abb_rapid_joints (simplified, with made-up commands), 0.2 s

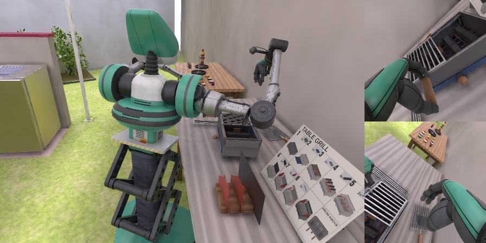R joints 137 102 -83 107 -73 99 167, 345 -458 365, 0 0 -100, 91 42 0, 32, tips 15 23 124, 24 71 126, 6 71 125, -10 41 66, -21 40 60. L joints 111 1 -99 110 63 -46 56, 303 -243 154, 5 -11 -99, -35 93 -12, 61, tips 15 0 125, 25 -75 125, 7 -76 126, -10 -43 56, -22 -42 51. Torso joints 227. Base. Camera -859 -533 709, 82 34 -45, 39 -92 2
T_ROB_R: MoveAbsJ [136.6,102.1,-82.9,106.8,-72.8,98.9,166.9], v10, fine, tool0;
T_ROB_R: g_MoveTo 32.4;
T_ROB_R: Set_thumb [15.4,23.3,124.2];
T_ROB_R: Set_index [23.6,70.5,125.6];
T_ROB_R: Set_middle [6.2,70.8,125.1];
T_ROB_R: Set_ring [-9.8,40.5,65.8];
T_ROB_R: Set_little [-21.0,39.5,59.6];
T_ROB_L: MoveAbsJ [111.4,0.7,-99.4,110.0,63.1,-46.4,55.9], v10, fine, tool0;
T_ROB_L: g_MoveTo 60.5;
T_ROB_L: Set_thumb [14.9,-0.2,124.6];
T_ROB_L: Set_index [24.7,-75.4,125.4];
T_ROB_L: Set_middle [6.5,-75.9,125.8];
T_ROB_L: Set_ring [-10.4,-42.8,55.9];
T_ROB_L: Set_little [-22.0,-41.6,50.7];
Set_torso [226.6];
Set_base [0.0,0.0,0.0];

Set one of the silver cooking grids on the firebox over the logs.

T_ROB_R: Set_thumb [15.3,23.4,124.2];
T_ROB_R: Set_middle [6.3,70.2,125.4];
T_ROB_R: Set_ring [-9.8,40.5,65.3];
T_ROB_R: Set_little [-20.8,39.6,59.8];
T_ROB_L: MoveAbsJ [111.3,0.7,-99.4,110.2,62.7,-46.8,56.7], v10, fine, tool0;
T_ROB_L: g_MoveTo 45.7;
T_ROB_L: Set_thumb [16.4,-21.6,124.1];
T_ROB_L: Set_index [23.2,-65.4,123.4];
T_ROB_L: Set_middle [6.0,-65.9,123.3];
T_ROB_L: Set_ring [-10.2,-42.6,56.1];
T_ROB_L: Set_little [-21.5,-41.2,50.9];
